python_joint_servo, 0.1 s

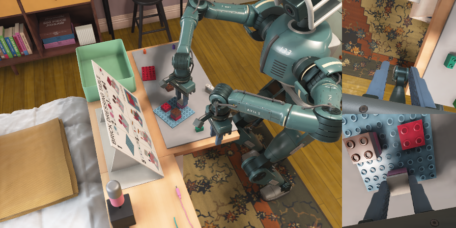R joints 105 15 -107 82 -74 79 -140, 494 -33 49, 0 1 -100, 40 -91 -1, 30. L joints 123 48 -117 101 111 -85 49, 460 243 120, 0 0 -100, 4 -100 0, 31. Torso joints 258. Base. Camera 789 862 1028, -17 -64 -75, -96 29 -3
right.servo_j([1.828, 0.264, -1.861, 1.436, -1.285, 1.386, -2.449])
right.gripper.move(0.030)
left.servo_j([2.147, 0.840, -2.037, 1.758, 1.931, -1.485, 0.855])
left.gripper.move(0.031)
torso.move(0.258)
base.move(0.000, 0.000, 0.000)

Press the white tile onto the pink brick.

right.servo_j([1.812, 0.261, -1.869, 1.432, -1.296, 1.374, -2.447])
right.gripper.move(0.000)
left.servo_j([2.145, 0.838, -2.037, 1.754, 1.932, -1.486, 0.853])
